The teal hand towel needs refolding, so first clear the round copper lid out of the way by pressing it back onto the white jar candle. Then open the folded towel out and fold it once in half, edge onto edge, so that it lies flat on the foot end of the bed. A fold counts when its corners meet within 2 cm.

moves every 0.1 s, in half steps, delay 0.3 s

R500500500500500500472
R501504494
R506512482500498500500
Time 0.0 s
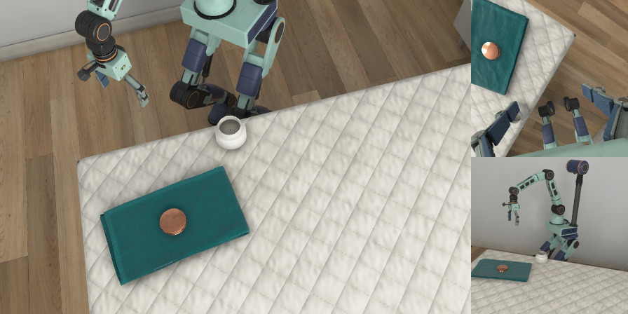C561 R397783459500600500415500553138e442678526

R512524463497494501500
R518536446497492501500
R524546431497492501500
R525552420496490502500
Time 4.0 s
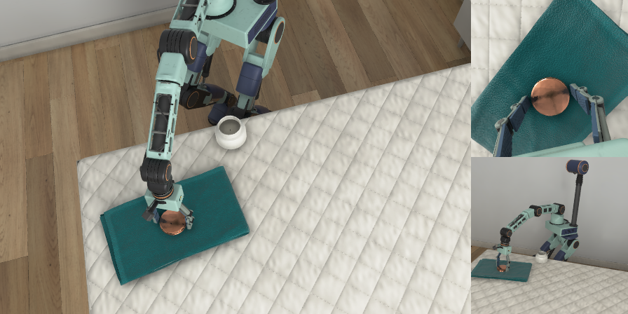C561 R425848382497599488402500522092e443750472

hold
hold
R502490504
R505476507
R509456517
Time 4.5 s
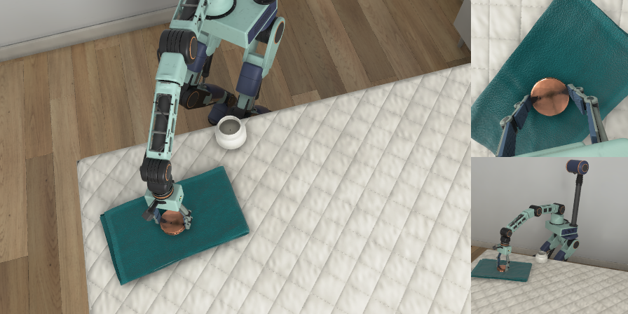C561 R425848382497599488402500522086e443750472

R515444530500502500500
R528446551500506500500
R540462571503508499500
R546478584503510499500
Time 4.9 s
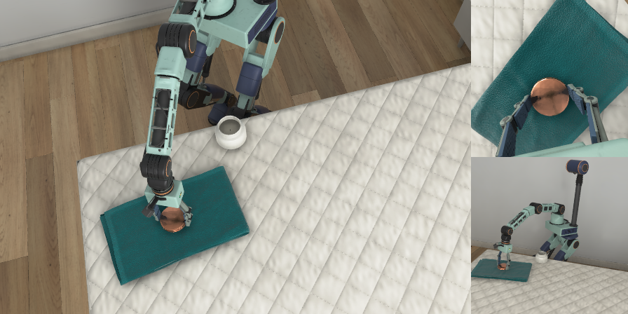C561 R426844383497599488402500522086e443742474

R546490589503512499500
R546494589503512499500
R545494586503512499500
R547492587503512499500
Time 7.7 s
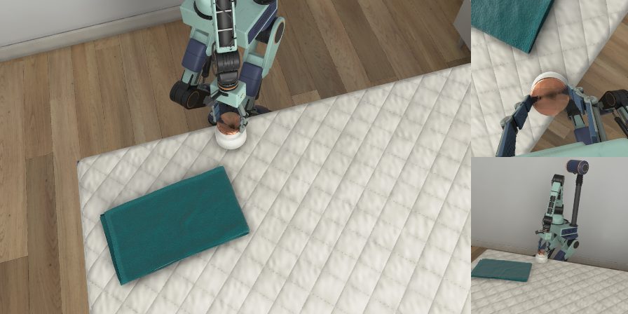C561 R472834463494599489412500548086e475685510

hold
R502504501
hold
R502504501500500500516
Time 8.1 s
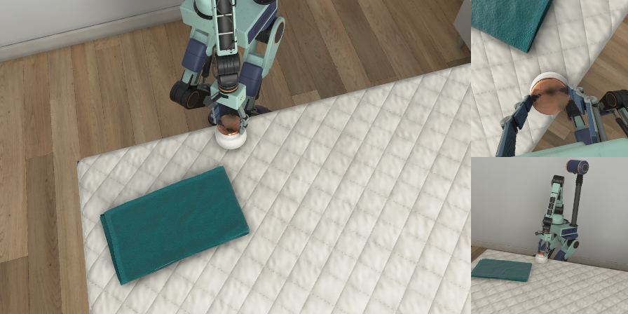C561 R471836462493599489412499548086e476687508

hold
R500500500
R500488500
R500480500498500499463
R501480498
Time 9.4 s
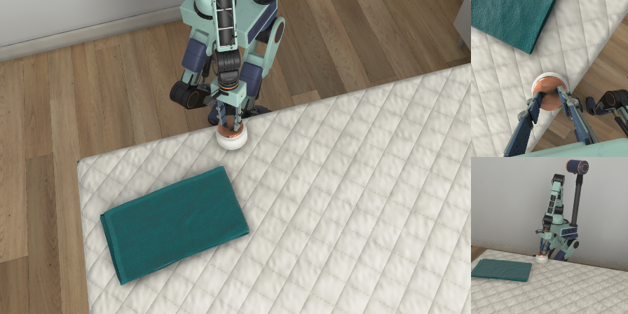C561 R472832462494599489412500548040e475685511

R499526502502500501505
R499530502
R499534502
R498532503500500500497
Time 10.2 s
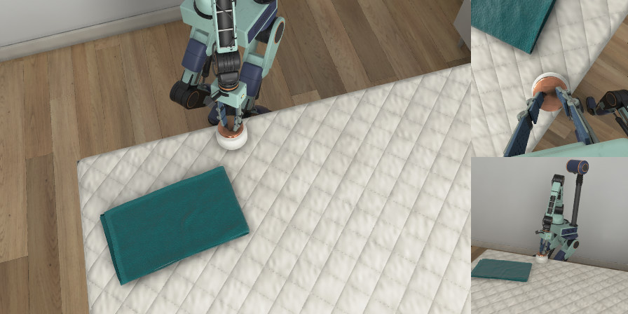C561 R472833462494599489412500548039e475686509

hold
R499502502500500500496
R499478502500500500540
R499474502500500500540
R500484500500500500540
R500496500502500501540
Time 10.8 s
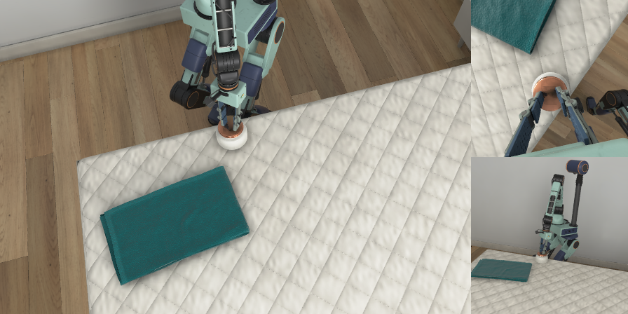C561 R472832462494599489412500548036e475685510

R500496500500500500540
R500498500500500500540
R500502500500500500540
R500506500503500499535
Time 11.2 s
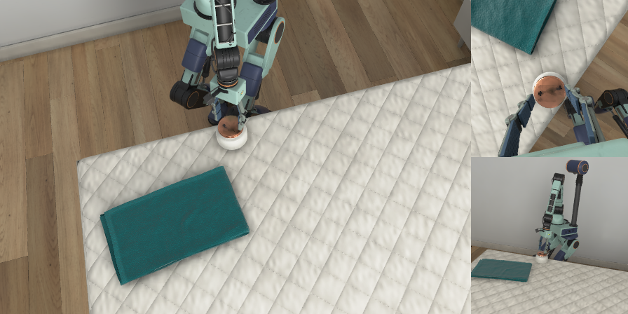C561 R472829462494599490412500548082e474683513

R500510500506500497500
R499516502511500493500
R497526505514500492500
R499538502511500493500
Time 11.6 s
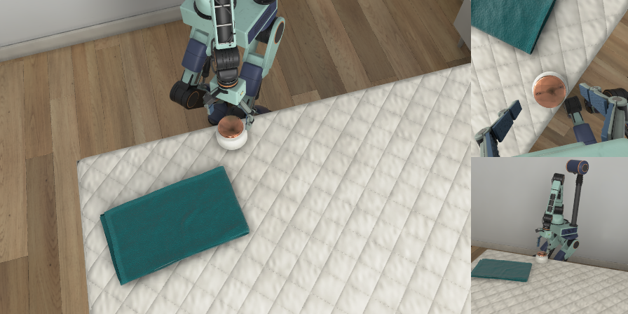C561 R472829462494599491412500548137e474683513

R499550502506500497500
R500554500503500499500
R500550500
R500538500
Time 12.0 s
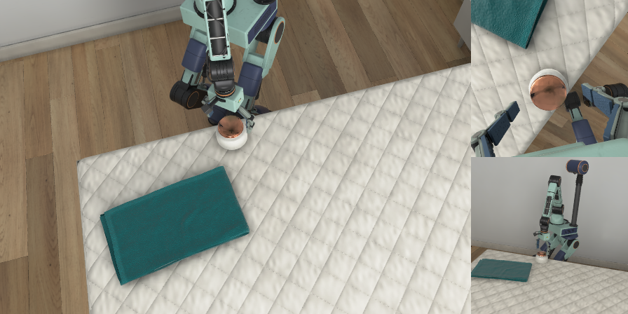C561 R472836463500600500412500548138e469687506

R499526502
R500514500
hold
hold
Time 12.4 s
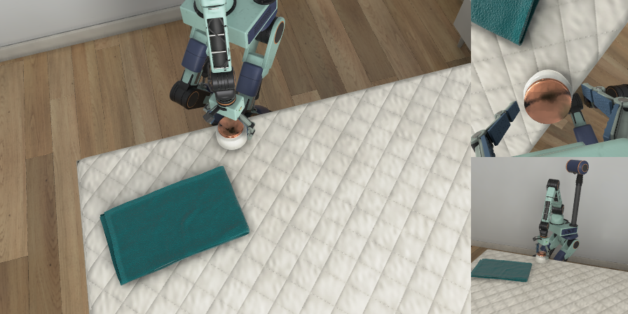C561 R472846463500600500412499548138e469694497

R500498500500500500460
R500500500500500500460
R500500500500500500460
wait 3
R500500500500500500460
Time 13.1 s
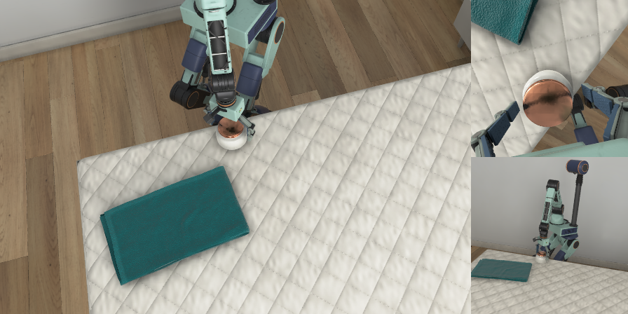C561 R472847463500600500412499548138e469696496

R500500500500500500465
hold
R496502502
hold
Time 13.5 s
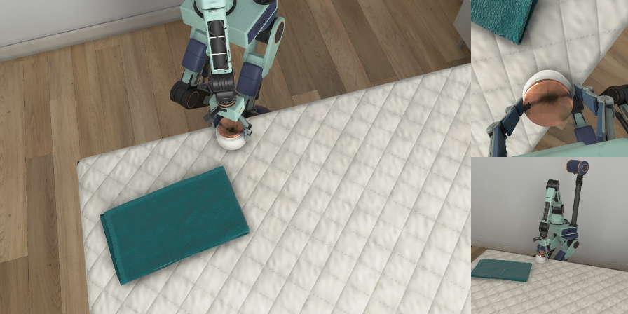C561 R472847462500600500412500548108e469696496

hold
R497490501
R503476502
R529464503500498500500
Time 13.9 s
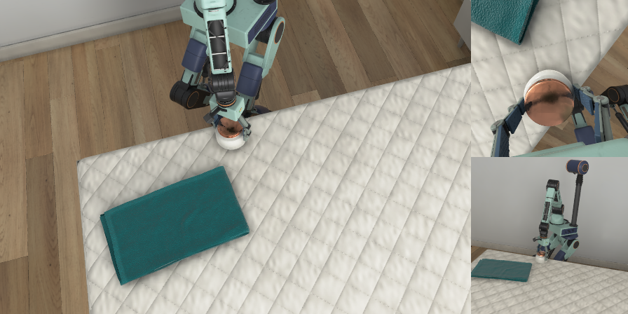C561 R472847463500600500412500548106e469695496

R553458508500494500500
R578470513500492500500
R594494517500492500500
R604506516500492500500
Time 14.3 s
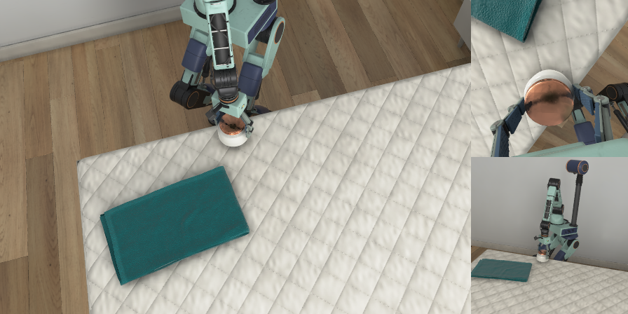C561 R476841463500600500412500547107e471693500

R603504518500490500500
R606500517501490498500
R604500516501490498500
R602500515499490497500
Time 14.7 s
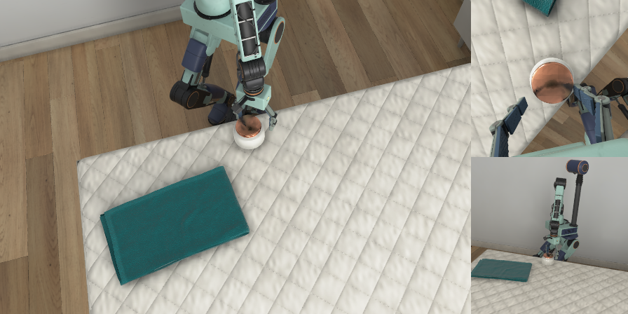C561 R496839467499600500409499541108e482691505

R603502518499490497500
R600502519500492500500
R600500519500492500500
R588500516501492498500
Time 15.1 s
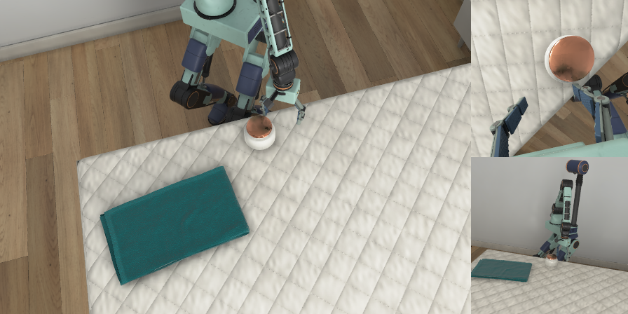C561 R519839471500600500406499534107e495693508

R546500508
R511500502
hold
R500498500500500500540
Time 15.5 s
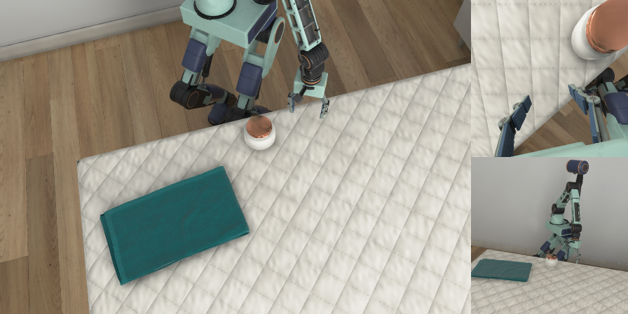C561 R538839474499600501404499529092e506697512

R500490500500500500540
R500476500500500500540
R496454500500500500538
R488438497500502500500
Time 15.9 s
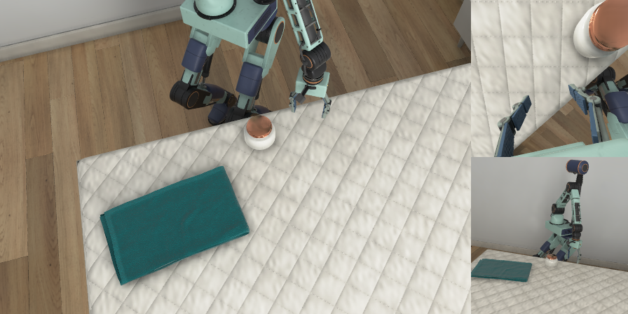C561 R539839475499600501404499529095e507697512

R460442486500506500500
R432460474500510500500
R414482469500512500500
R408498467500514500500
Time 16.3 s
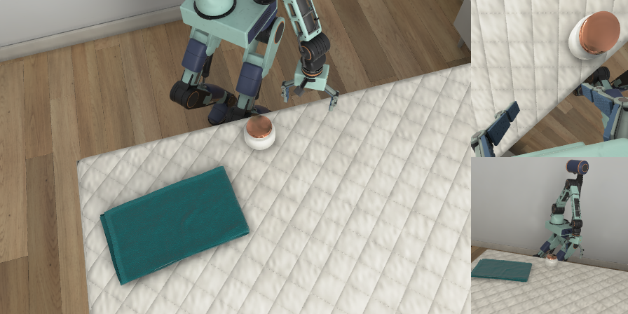C561 R537828474500600500405500530138e503691516

R405504468500514500500
R410504468500514500500
R418504471500512500500
R427504474499510502500
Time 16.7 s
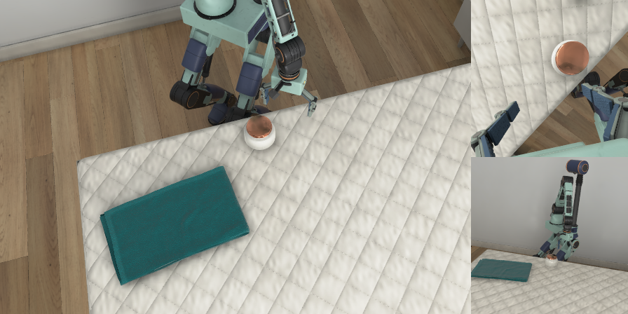C561 R518825467500600500408500539138e493686516

R448502482499508502500
R469500489
R487500495
hold
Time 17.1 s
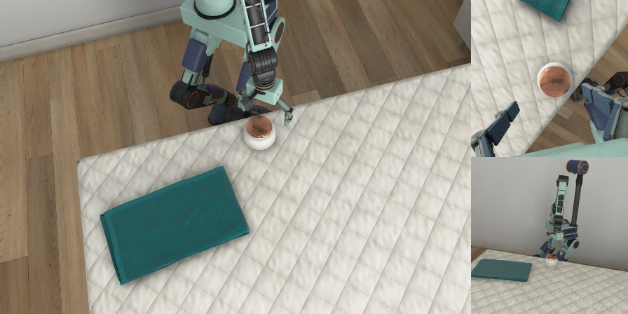C561 R500826461500600500411500547138e484686512

hold
R500500500500502500500
hold
R500502500
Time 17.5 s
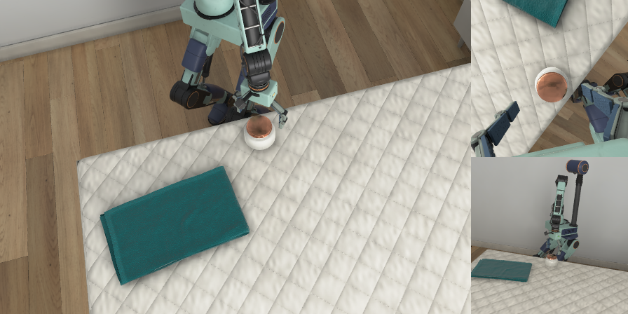C561 R498826460500600500412500547138e483686511

R500510500
R497520501
R495536501
R494548503
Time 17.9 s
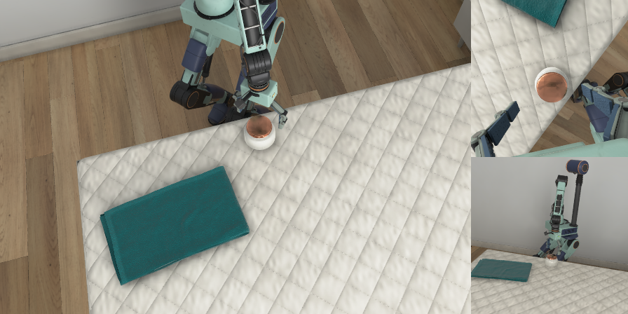C561 R498826460500600500412500548138e483686511

R496554500
R497554501
R500554500
R500550500
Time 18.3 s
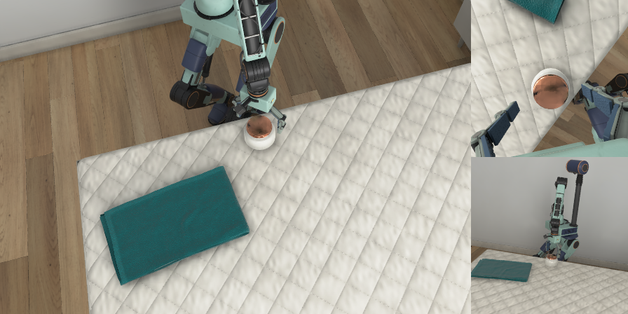C561 R497835460500600500412500548138e484690507

R500538500
R500526500
R500512500
hold
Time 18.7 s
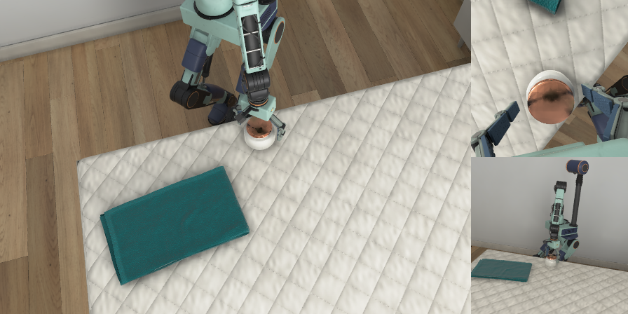C561 R496846460500600500412500548138e486697499

hold
R500500500500500500460
R500500500500500500460
R500500500500500500460
R500500500500500500463
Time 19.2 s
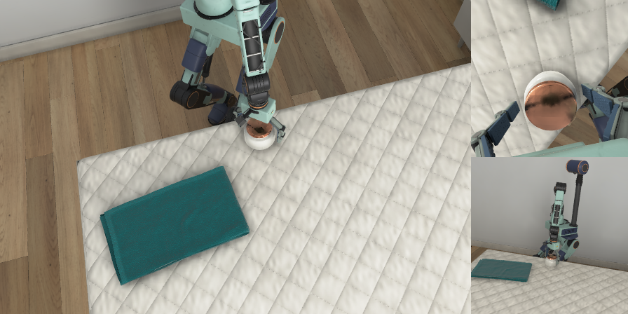C561 R497848460500600500412500548138e486699497

hold
R503500499
hold
hold
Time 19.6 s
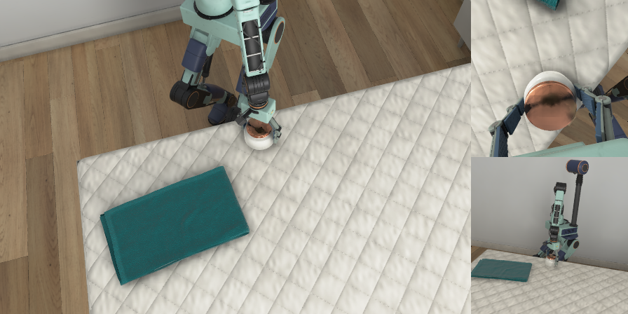C561 R496848460500600500412500548110e486699497

R501488498
R504474500
R525462505500496500500
R553458512500494500500
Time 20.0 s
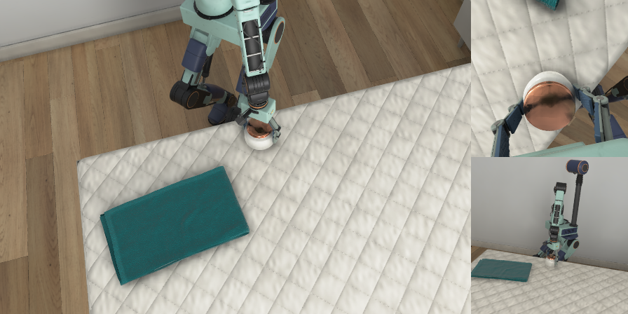C561 R496848460500600500412500548105e486699497

R578472517499492502500
R592488521500490500500
R601498521500488500500
R598496522500488500500
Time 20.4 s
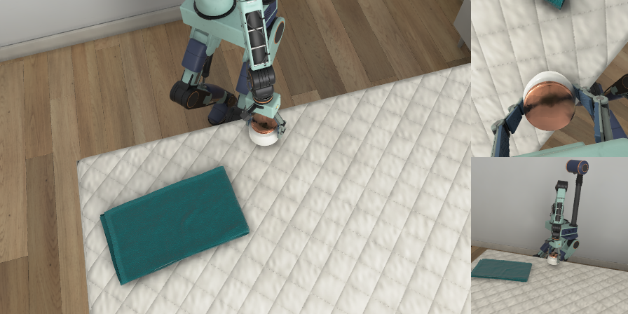C561 R502842462500600500411500546105e489695502

R602496524499488497500
R600498523499490497500
R600498523499490497500
R598496522500490500500
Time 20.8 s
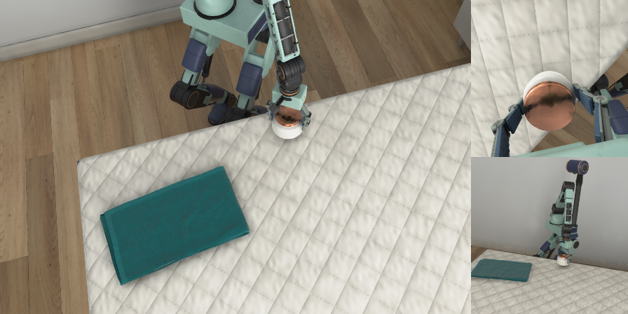C561 R523841466499600500408499539105e501697508

R600496523500490500500
R602496524499488497500
R600496523499488497500
R601496521501490498500
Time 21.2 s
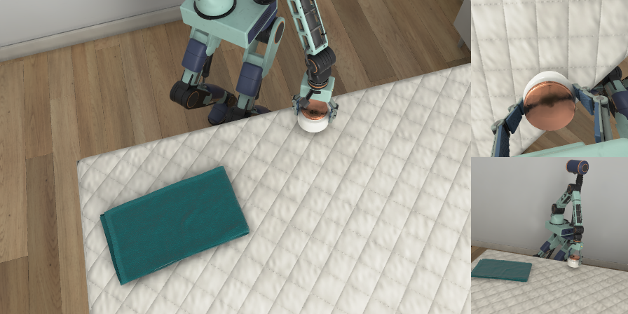C561 R545841472500600500405500531105e511701512

R601498521500490500500
R598498522498488499500
R600496523499488497500
R600496523499490497500
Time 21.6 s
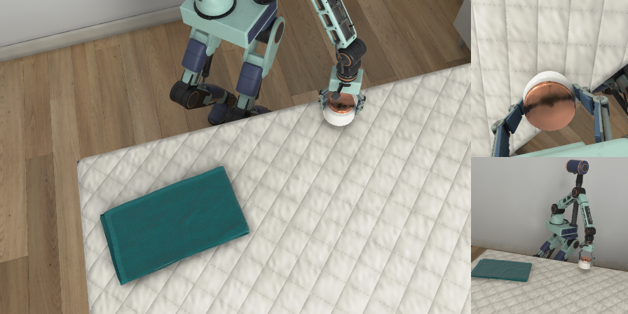C561 R568841477500600500403500523105e522707516

R600496523499490497500
R602496524499488497500
R595502520499488497500
R584508519499490497500
